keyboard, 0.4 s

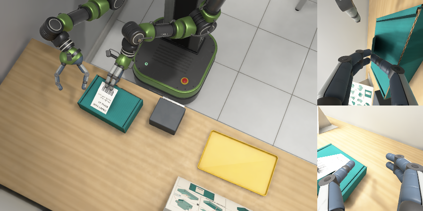R -318 1332 534, 2 42 -91, -98 -19 -10, 73, tips 0 -45 146, 12 44 147, -12 45 147. L -171 1367 551, -48 27 -83, 14 96 23, 0, tips 0 8 145, 12 -5 146, -12 -5 147. Base. Camera 1489, 2 95 32, 100 -2 0

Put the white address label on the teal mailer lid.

R> d31 f18 s30 q5 L> d2 f14 w3 i10 l5
